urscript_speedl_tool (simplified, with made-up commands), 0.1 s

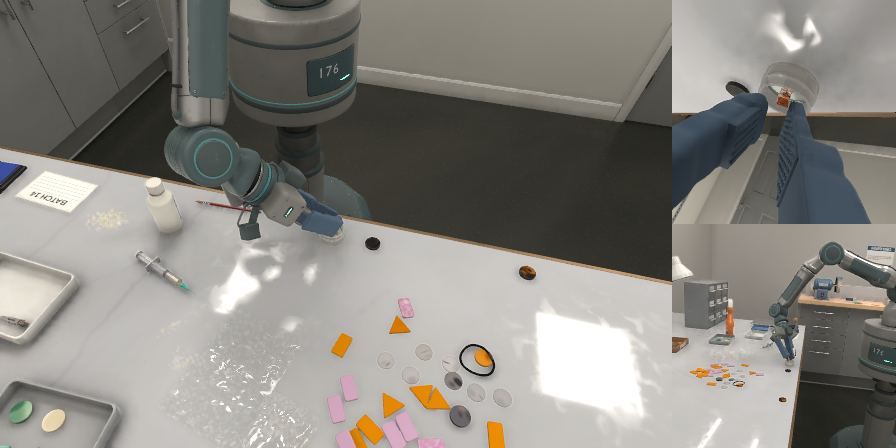R -2 523 478, 66 72 21, -45 16 88, 14. Camera 563, 1 75 67, 100 -2 0

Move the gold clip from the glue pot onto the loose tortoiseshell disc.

speedl(in_tool([0.018, -0.004, 0.009, 0.00, 0.00, 0.00]), a=5)
rq_move(214)
